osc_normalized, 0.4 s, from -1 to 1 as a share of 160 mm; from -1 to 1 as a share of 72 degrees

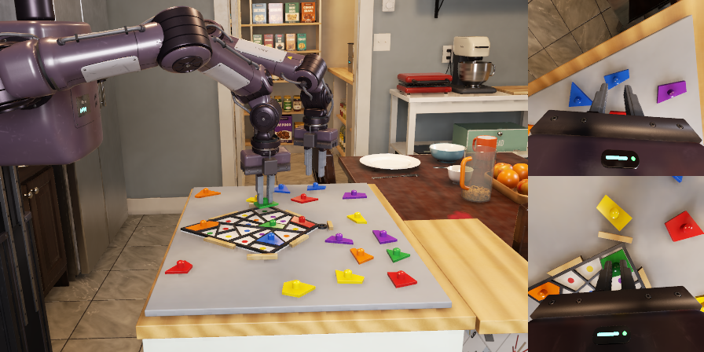R 505 106 51, -3 11 -99, 96 27 0, 13. L 647 280 64, -1 0 -100, 86 -51 0, 27. Base. Camera 497 -1047 443, 1 96 -28, 100 -1 -2

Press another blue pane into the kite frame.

[-0.003, 0.006, -0.091, 0.000, 0.000, 0.000, 1.00, 0.020, 0.033, -0.138, 0.000, 0.000, 0.000, 0.51, 0.000, 0.000, 0.000]
